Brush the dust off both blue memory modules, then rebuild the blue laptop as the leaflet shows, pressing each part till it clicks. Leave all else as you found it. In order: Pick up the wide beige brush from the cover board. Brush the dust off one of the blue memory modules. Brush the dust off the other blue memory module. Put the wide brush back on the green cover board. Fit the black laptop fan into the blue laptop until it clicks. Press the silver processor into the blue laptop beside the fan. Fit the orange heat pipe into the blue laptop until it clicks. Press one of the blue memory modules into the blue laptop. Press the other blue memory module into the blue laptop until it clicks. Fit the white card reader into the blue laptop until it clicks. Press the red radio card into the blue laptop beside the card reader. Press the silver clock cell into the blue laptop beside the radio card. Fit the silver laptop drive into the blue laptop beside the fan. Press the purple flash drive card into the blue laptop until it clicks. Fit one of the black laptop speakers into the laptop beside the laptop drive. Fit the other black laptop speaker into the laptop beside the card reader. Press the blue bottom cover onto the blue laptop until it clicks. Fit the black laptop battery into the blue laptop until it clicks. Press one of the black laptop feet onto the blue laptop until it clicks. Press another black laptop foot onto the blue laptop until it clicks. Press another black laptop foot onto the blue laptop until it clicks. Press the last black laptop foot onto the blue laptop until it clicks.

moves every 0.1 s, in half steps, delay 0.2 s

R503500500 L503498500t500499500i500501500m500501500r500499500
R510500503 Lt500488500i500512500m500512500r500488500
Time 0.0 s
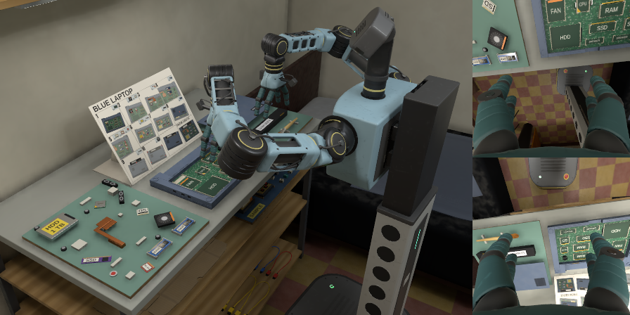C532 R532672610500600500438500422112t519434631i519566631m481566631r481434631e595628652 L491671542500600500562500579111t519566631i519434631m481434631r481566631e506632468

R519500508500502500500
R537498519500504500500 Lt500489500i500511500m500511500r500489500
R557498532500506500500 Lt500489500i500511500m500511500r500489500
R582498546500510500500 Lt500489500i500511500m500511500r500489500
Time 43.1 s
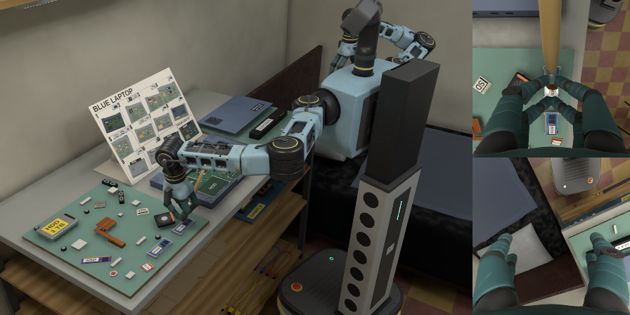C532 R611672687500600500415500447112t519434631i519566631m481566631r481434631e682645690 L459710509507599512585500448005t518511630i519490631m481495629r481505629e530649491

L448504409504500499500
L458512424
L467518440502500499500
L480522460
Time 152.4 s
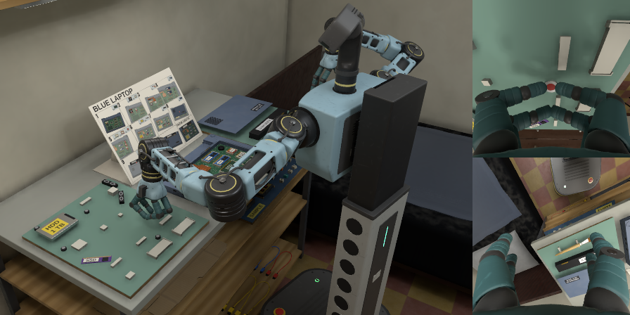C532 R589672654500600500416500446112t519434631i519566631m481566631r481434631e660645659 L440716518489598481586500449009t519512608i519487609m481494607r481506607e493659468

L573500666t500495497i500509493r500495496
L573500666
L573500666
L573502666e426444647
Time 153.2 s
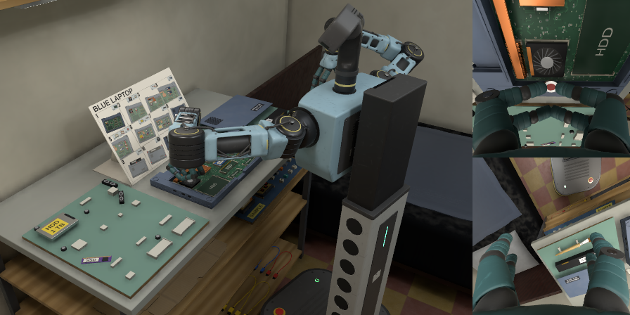C532 R589672655500600500416500446112t519434631i519566631m481566631r481434631e660645659 L460716567489598481586500449009t519512609i519487609m481494607r481506607e469643503

L571500667e499484674
L572500664e514492670
L568500656e526498661
L563502646e536506646
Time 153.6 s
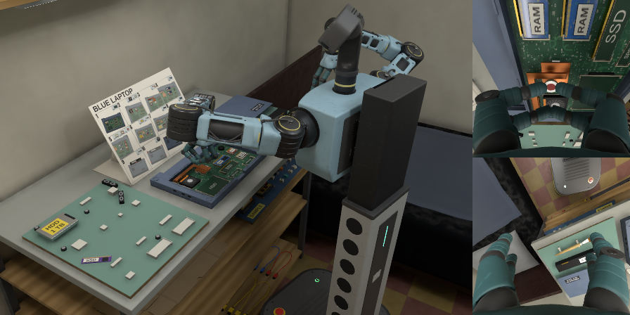C532 R589672655500600500416500446112t519434631i519566631m481566631r481434631e660645659 L470716592489598481586500449009t519512609i519487609m481494607r481506607e467640529

L558504629
L550506613
L540510593
L533514573
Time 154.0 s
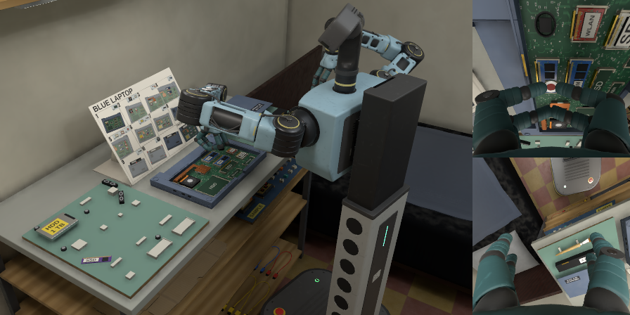C532 R590672655500600500416500446112t519434631i519566631m481566631r481434631e660645659 L479716614489598481586500449009t519512609i519487609m481494607r481506607e473642550

L523518550
L515518529
L508514514
hold
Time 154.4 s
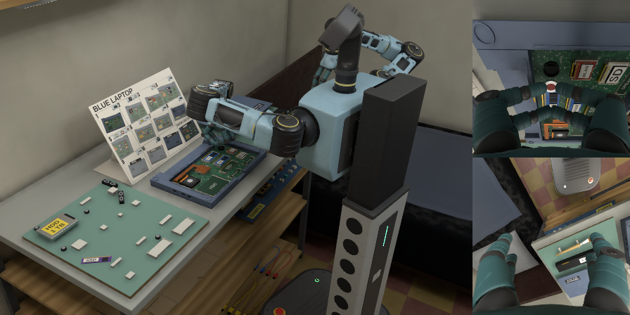C532 R590672655500600500416500446112t519434631i519566631m481566631r481434631e660645659 L483719622489598481586500449009t519512609i519487609m481494607r481506607e477645559

hold
hold
L499500498
hold
hold
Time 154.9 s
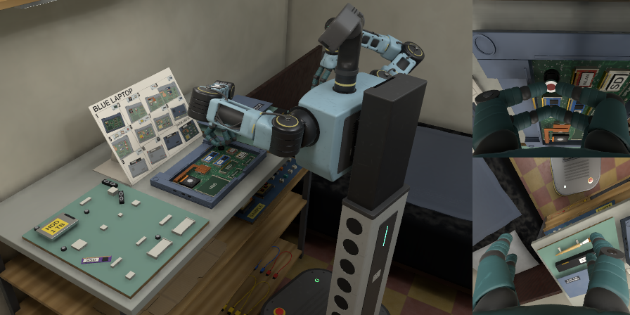C532 R590672655500600500416500446112t519434631i519566631m481566631r481434631e660645659 L483720623489598482586500449009t519512609i519487609m481494607r481506607e478645560

hold
hold
hold
L499498496
L498498494
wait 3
L500500497
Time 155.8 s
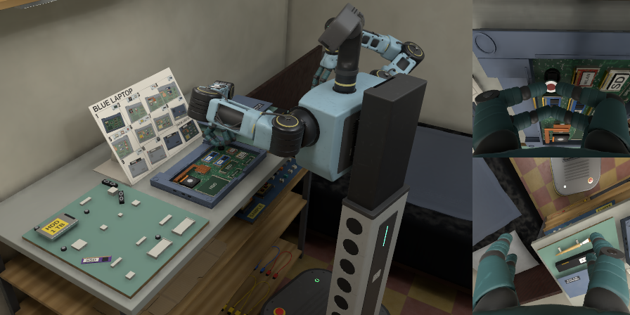C532 R590672655500600500416500446112t519434631i519566631m481566631r481434631e660645659 L483720623489598482586500449009t519512609i519487609m481494607r481506607e477645559

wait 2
L502502499
L506504501
L507508502
L506510501
L503512500
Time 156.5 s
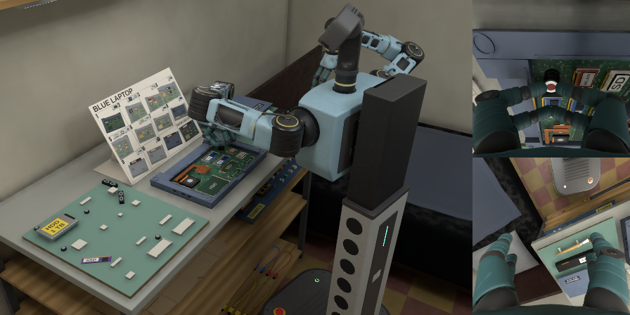C532 R590672655500600500416500446112t519434631i519566631m481566631r481434631e660645659 L484721623489598482586500449009t519512609i519487609m481494607r481506607e478646560

L502514499
L500516497
L500516497
L500514497
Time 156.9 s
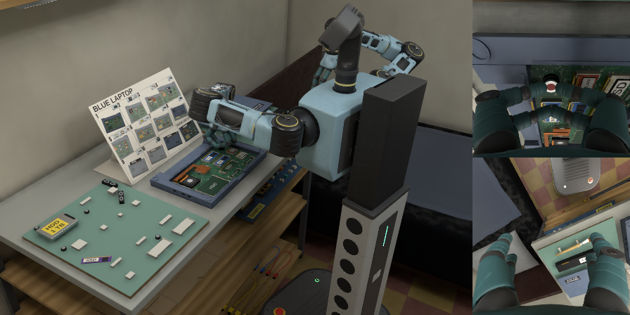C532 R590672655500600500416500446112t519434631i519566631m481566631r481434631e660645659 L484723623489598482586500449009t519512609i519487609m481494607r481506607e478647561

L500514497
L500518497
L499520498
L499520498
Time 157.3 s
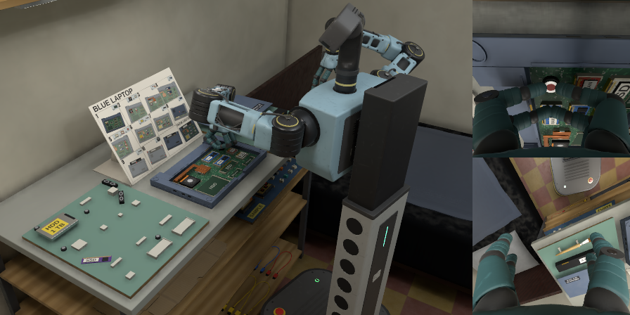C532 R590672654500600500416500446112t519434631i519566631m481566631r481434631e660645659 L484723623489598483586501449009t519512608i519487608m481494607r481506607e478647560

Li500509496
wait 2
L499520496
L499524496
hold
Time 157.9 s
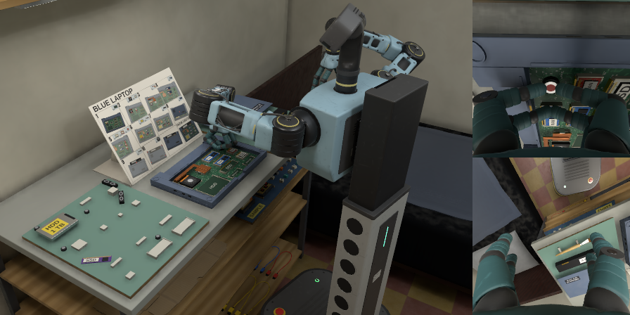C532 R590672654500600500416500446112t519434631i519566631m481566631r481434631e660645659 L484724623490598484586501449009t519512606i519486606m481494607r481506607e478648560

hold
hold
L498528497e507506510
L498530497
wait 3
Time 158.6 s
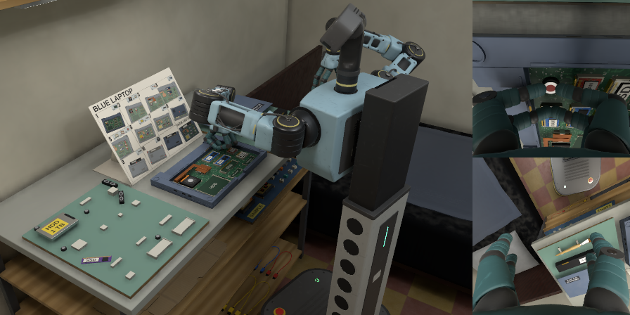C532 R590672654500600500416500446112t519434631i519566631m481566631r481434631e660645659 L484724624490598485586501449009t518512606i519486606m481494607r481506607e478647560

L496520495t500496500i500507499m500504498r500496498
L498510497t500499500i500502500m500501499r500499499
L498488497t500501500i500499500m500499500r500501500
L499466496t500503500i500497500m500497500r500503500
L500446497t500503500
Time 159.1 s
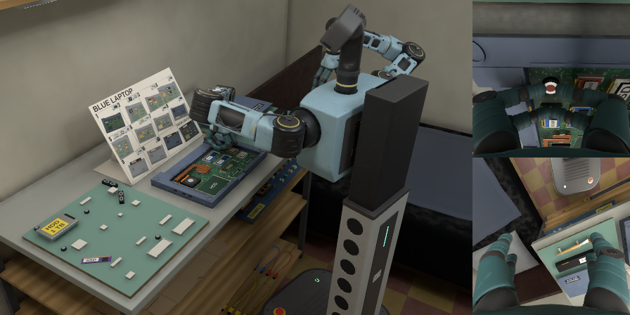C532 R590672655500600500416500446112t519434631i519566631m481566631r481434631e660645659 L484724624490598484586500449010t518512606i519486606m481493608r481506608e478647560

L503434498i500499501m500495500r500505500
L505448496t500500501m500493500r500508500
Lt500500502i500500502m500493501r500507501
Lt500501502i500500502r500505501
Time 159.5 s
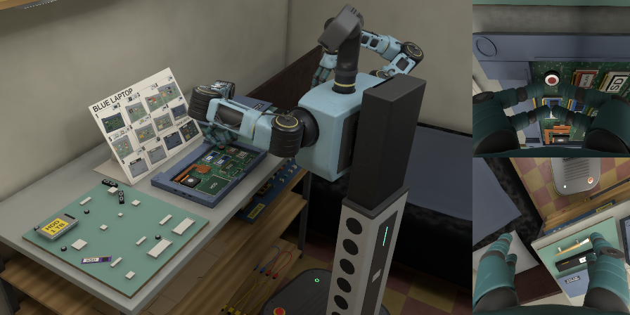C532 R590672655500600500416500446112t519434631i519566631m481566631r481434631e660645659 L484716624489598482586500449015t518516607i519484606m481489608r481511608e478644560

Li500499502m500497501
Lt500501501
hold
hold
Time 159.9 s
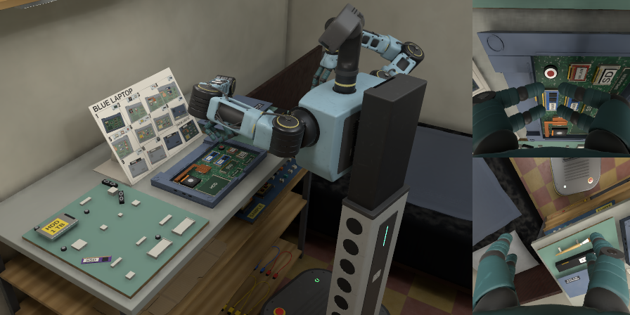C532 R590672655500600500416500446112t519434631i519566631m481566631r481434631e660645659 L484715624489598482586500449016t518516609i519484609m481484609r481516609e478643560

B497507494
B491518485
B485533473
B480544465
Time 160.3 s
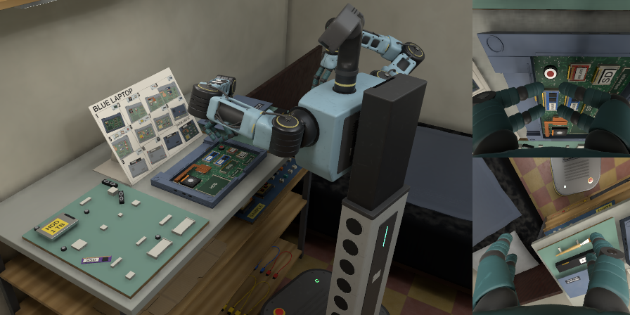C532 R591672653500600499415500448112t519434631i519566631m481566631r481434631e661645654 L485715624489598482585500447017t518517609i519484609m481484609r481516609e477643559

B477553458
B475557454
B475558453
B476555455
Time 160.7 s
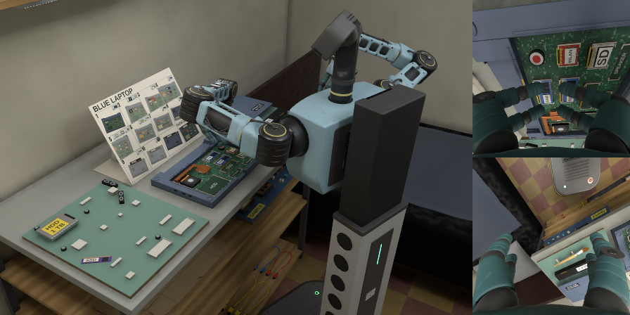C532 R593671627500600500409500459112t519434631i519566631m481566631r481434631e663645626 L484715612487598484578500437017t518517609i519484609m481484609r481516609e470643551

L500500500 B479548461
B483538469
B488525479
B494512490
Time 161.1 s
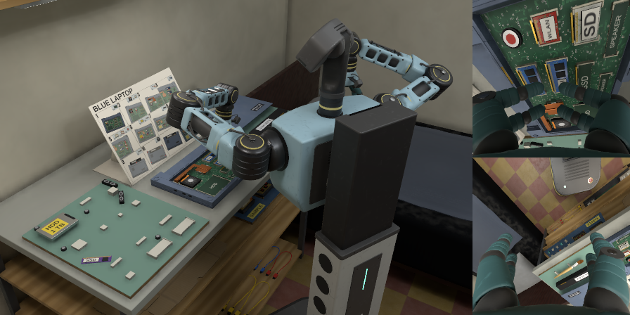C532 R593671609500600500405500468112t519434631i519566631m481566631r481434631e663645596 L483715604485598485571500430017t518517609i519484609m481484609r481516609e462643545

hold
hold
hold
hold
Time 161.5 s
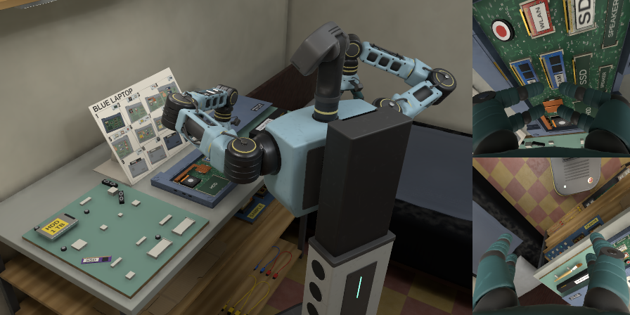C532 R593672607500600500405500470112t519434631i519566631m481566631r481434631e662645592 L484715604485598485570500429017t518517609i519484609m481484609r481516609e461643544

hold
hold
hold
hold
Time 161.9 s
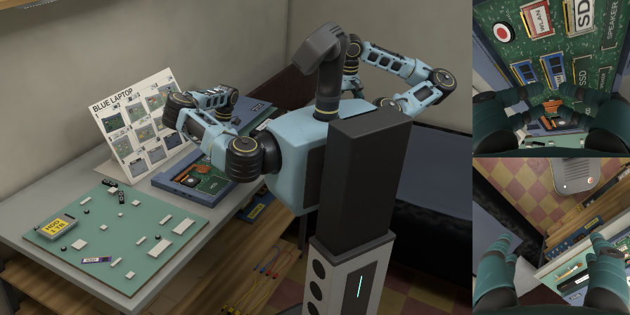C532 R593672606500600500405500470112t519434631i519566631m481566631r481434631e663645592 L483715603485598486570500429017t518517609i519484609m481484609r481516609e461643543

L500488497t500509502i500490502m500490502r500510502
L495476494t500521511i500477513m500477513r500523513
L481466482502502499500t500528520i500467522m500467522r500533522
L459464466502506499500t500523518
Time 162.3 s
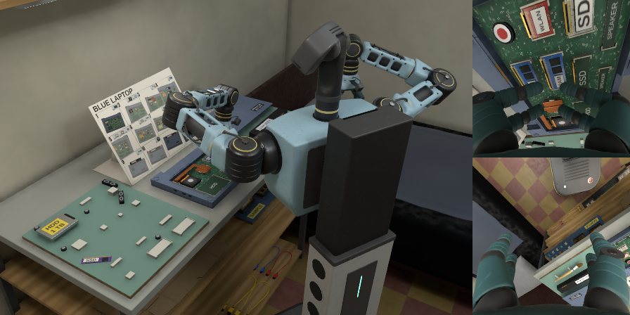C532 R593672606500600500405500470112t519434631i519566631m481566631r481434631e663645592 L483713603485598486570500429042t519530616i519471616m481471616r481528616e461643543

L431470442502514499500
L404478420502520499500t500507503e427482407
L384488403502530496500t500504501e419488383
L372492391504536495500e420494365
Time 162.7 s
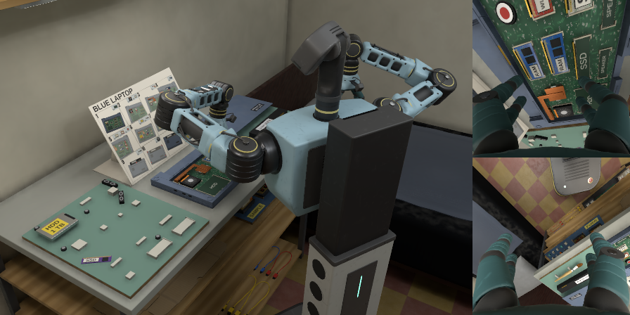C532 R593672606500600500405500470112t519434631i519566631m481566631r481434631e663645592 L473709595484598488565501424083t519549631i519449631m481449631r481550631e453640535

L367496387502542493500e428504352
L365498384502546493500e440512345
L365500384502548493500e456516345
L362500384501550494500
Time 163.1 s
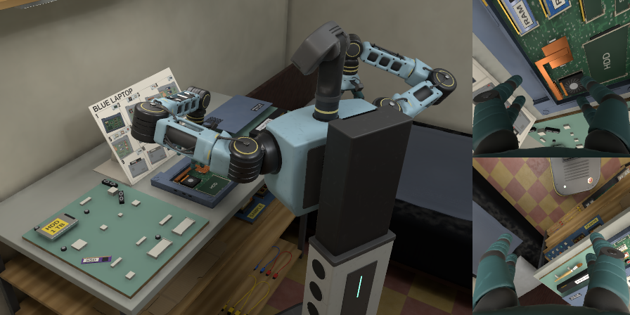C532 R593672606500600500405500470112t519434631i519566631m481566631r481434631e663645592 L453708579486599493547501412086t519551631i519449631m481449631r481550631e442640513

L362500384501550494500
L362500384501550494500
L362502384501550494500
L362502384501550494500
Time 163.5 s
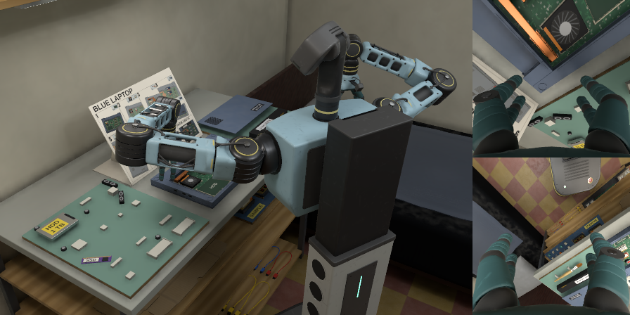C532 R593672606500600500405500470112t519434631i519566631m481566631r481434631e663645592 L435708565488599498526501403086t519551631i519449631m481449631r481550631e438643490

L362500384500550493500
L361500382500550493500
L361500382498550494500
L361500382498548494500
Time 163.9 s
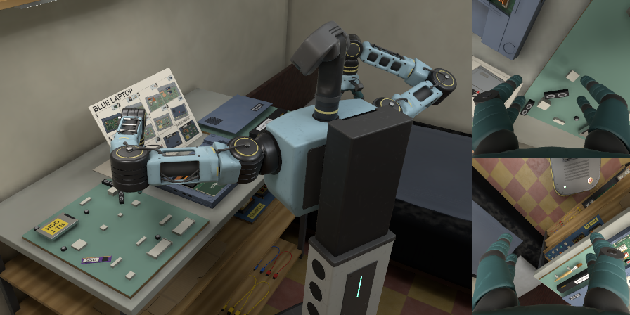C532 R593672606500600500405500470112t519434631i519566631m481566631r481434631e663645592 L412708546493600501497501400086t519551631i519449631m481449631r481550631e440648474

L362500384498548494500
L364500387498548494500
L371500392496548495500
L380500398496546495500
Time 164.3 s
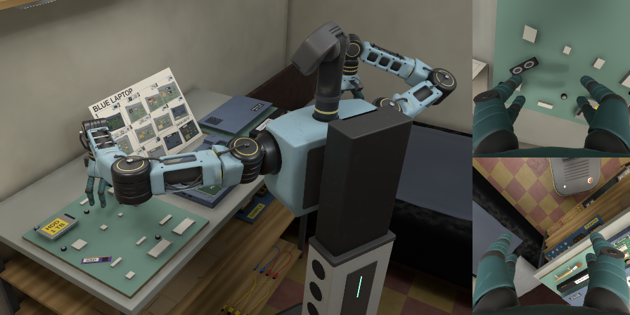C532 R593672606500600500405500470112t519434631i519566631m481566631r481434631e663645592 L394708531497600502475501403086t519551631i519449631m481449631r481550631e441650468

L394500410496540498500e487488540
Re500494497 L407502420498534497500e486486548
L423504435497524500500
L437508447498518501500
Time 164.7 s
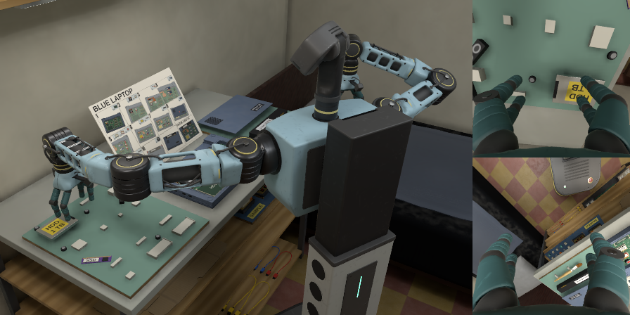C532 R593672606500600500405500470112t519434631i519566631m481566631r481434631e663645592 L375709516501600501453502412086t519551631i519449631m481449631r481550631e440649473

L457512463
L473514478
L486510488
hold
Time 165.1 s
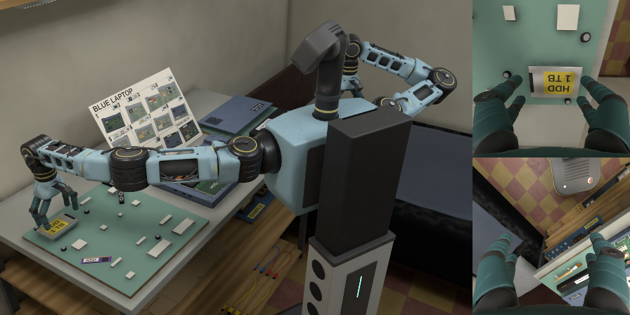C532 R593672606500600500405500470112t519434631i519566631m481566631r481434631e663645592 L369711510501600501448502415086t519551631i519449631m481449631r481550631e438649479

hold
hold
hold
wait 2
L506498501
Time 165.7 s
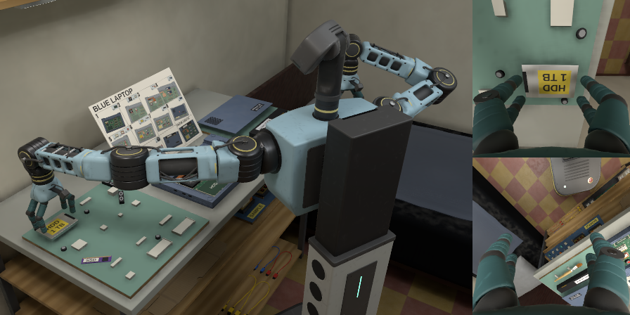C532 R593672606500600500405500470112t519434631i519566631m481566631r481434631e663645592 L368711510500600501448501415086t519551631i519449631m481449631r481550631e438649480

hold
L506498501
hold
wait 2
L503502500
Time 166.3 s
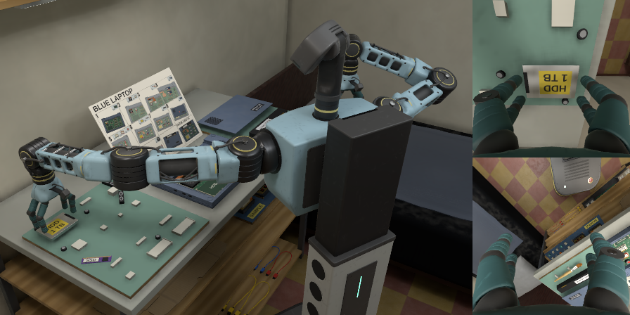C532 R593672606500600500405500470112t519434631i519566631m481566631r481434631e663645592 L368712510500600501448501415086t519551631i519449631m481449631r481550631e438649480

L503508500
L503518500
L503526500498500501500
L503528500
L503526500
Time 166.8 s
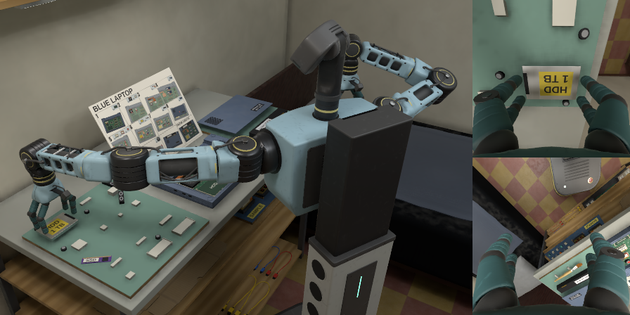C532 R593672606500600500405500470112t519434631i519566631m481566631r481434631e663645592 L368714510500600500448500415086t519551631i519449631m481449631r481550631e438650480

L503520500
L503514500
L502508499
Lt500499500
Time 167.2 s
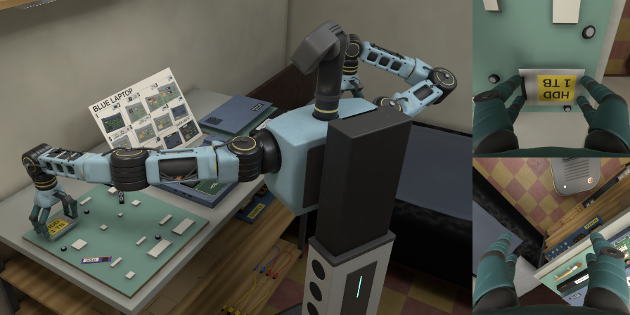C532 R593672606500600500405500470112t519434631i519566631m481566631r481434631e663644592 L368717510500600500448500415086t519551631i519449631m481449631r481551631e438651481

hold
hold
L502508499t500493500i500506500m500505500r500494500
Lt500494500
Lt500494500m500505500
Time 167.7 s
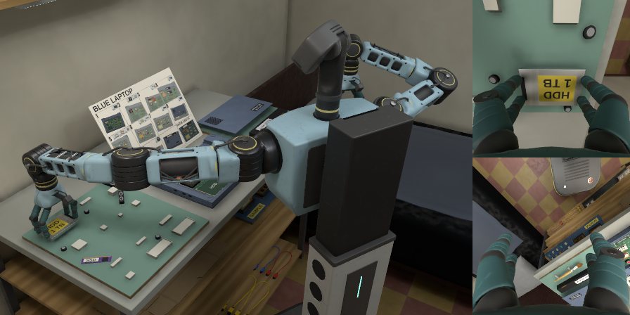C532 R593672606500600500405500470112t519434631i519566631m481566631r481434631e663644592 L368717510500600500448500415085t519551631i519450631m481450631r481551631e438651481

Lt500498500i500502500m500501500r500498500
Lt500490501i500514501m500514501r500486501
Lt500482500i500526499m500526499r500474499
Lt500475498i500536496m500535496r500465496
Lt500477498i500530496m500530496
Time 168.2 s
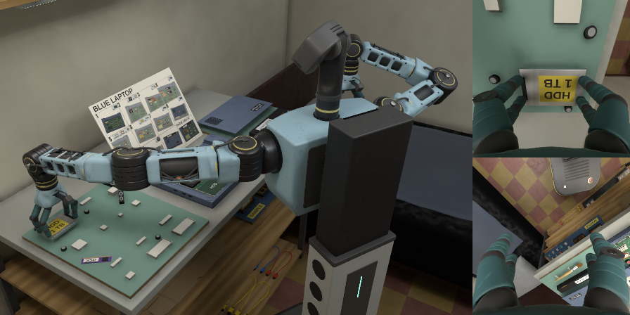C532 R593672606500600500405500470112t519434631i519566631m481566631r481434631e663644592 L368717510499600500448500415077t519547631i519453631m481453631r481547631e438651481

Lt500479499i500528497m500527497r500470497
Lt500481499i500526498m500525498r500472498
Lt500482499i500524498m500523498r500474498
Li500523498r500475498
Lt500483500m500522499r500476499
L500506500i500522499m500521499r500477499
L500498500t500484500i500521499m500520499
L503486500i500522499m500521499r500476499
L519470508t500482499i500523498m500523498r500475498
L542456519i500525498m500525498r500474498
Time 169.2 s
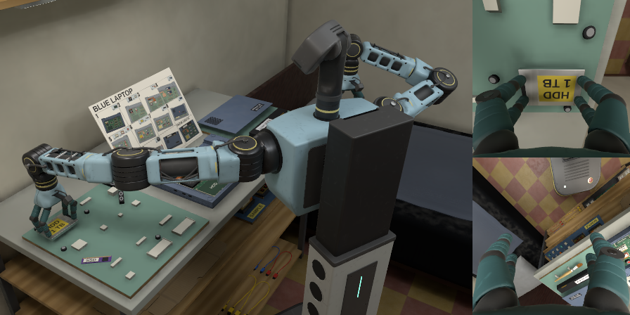C532 R593672606500600500405500470112t519434631i519566631m481566631r481434631e663645592 L368717511500600500448500415075t519546631i519454631m481454631r481546631e438651481

L575454533t500482498i500527497m500527497r500473497
L601462544t500482499
L618476553m500526498
L626486560t500483499i500525498m500524498r500476498
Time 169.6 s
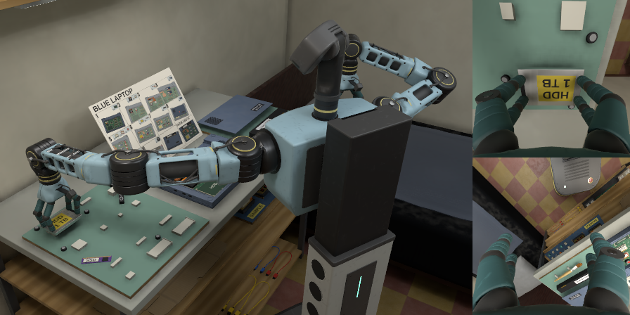C532 R593672606500600500405500470112t519434631i519566631m481566631r481434631e663645592 L374712514500600500448500415075t519545631i519454631m481454631r481545631e440650472

L631492564t500484499i500523498m500522498r500478498
L633496563t500485500i500522499m500521499r500479499e513514468
L634498561500498497500t500486500i500521499e510512477
L634498561m500520499r500480499e506510488
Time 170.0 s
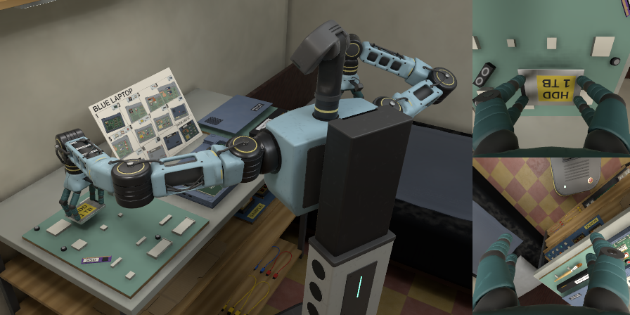C532 R593672606500600500405500470112t519434631i519566631m481566631r481434631e663645592 L392710523499600500448499415075t519545631i519454631m481454631r481545631e443651464

L634498561t500484499i500524498m500523498r500477498e500504497
L636498563t500482499i500526498m500526498r500475498
L636498563i500527498r500474498
L636498563
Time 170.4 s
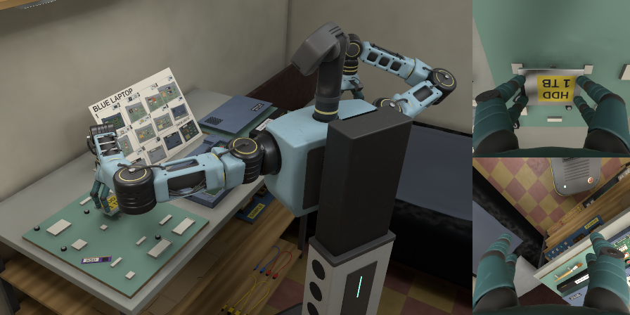C532 R593672606500600500405500470112t519434631i519566631m481566631r481434631e662645592 L414710533499600500449499414075t519545631i519454631m481454631r481545631e444652462

L634498564
Re499500498 L633498563e482482546
L634500561e481478557
L634498561e479472569
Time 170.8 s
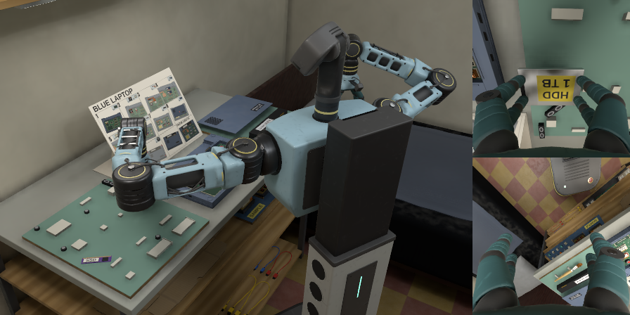C532 R593672606500600500405500470112t519434631i519566631m481566631r481434631e662645592 L432710542499600500449499414075t519545631i519454631m481454631r481545631e442651467

L634498561e479470581
L633498563e480466590
L632500561e486462604
L627500559
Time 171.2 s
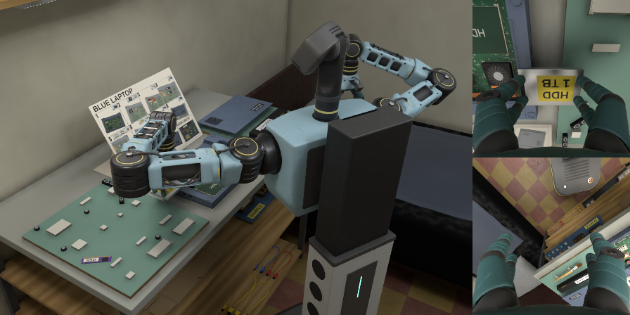C532 R593672606500600500405500470112t519434631i519566631m481566631r481434631e662645592 L454710552499600500449499414075t519545631i519454631m481454631r481545631e439647478

L618502553
L607504549
L590510540
L574514532
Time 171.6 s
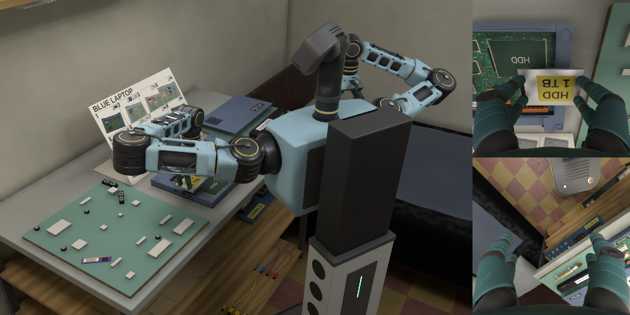C532 R593672606500600500405500470112t519434631i519566631m481566631r481434631e662645592 L470710560499600499449499414075t519545631i519454631m481454631r481545631e438642494

L551518521
L532520513
hold
hold
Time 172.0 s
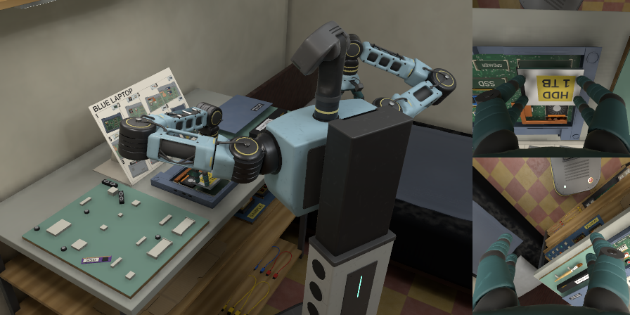C532 R593672606500600500405500470112t519434631i519566631m481566631r481434631e663645592 L481712565500600500449499414075t519545631i519454631m481454631r481545631e439641504

L502502499
hold
hold
hold
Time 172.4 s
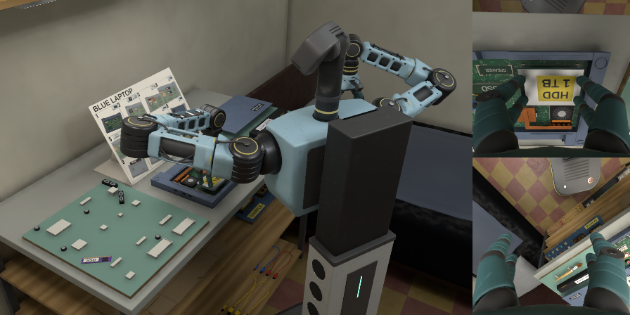C532 R593672606500600500405500470112t519434631i519566631m481566631r481434631e663645592 L482714566500600500448500414075t519545631i519454631m481454631r481545631e439642505

hold
hold
hold
L498500497
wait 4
L502502499
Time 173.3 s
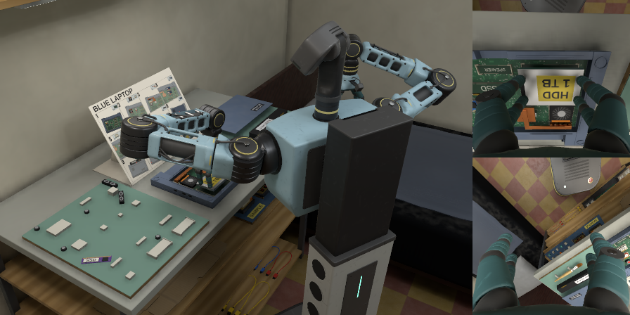C532 R593672606500600500405500470112t519434631i519566631m481566631r481434631e663645592 L481714566500600500448500414075t519545631i519454631m481454631r481545631e439642504

L502506499
L502510499
L500512500
L500514500
L500514497
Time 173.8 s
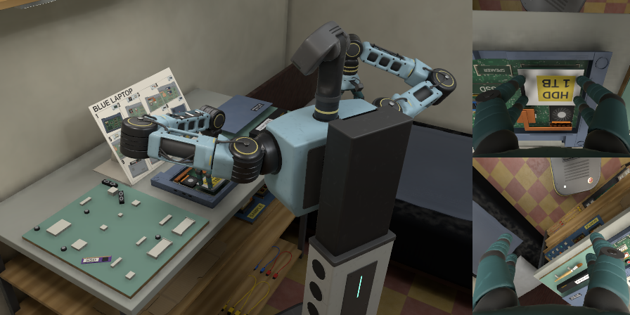C532 R593672606500600500405500470112t519434631i519566631m481566631r481434631e663645592 L481715566500600500448500414075t519545631i519454631m481454631r481545631e439642505

L500516497
L500516497500498500500
L500516497
L502514499
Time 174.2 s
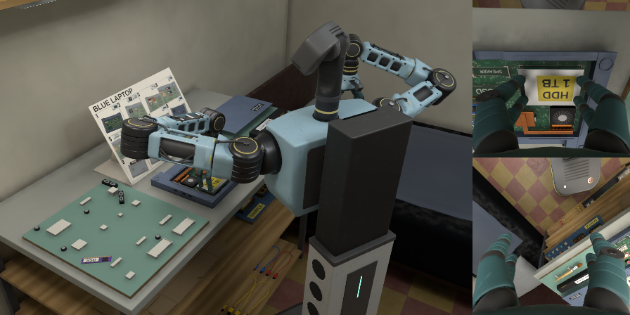C532 R593672606500600500405500470112t519434631i519566631m481566631r481434631e663645592 L481717566500600500448500414075t519545631i519454631m481454631r481545631e439643505

L500514497
L500518497
hold
hold
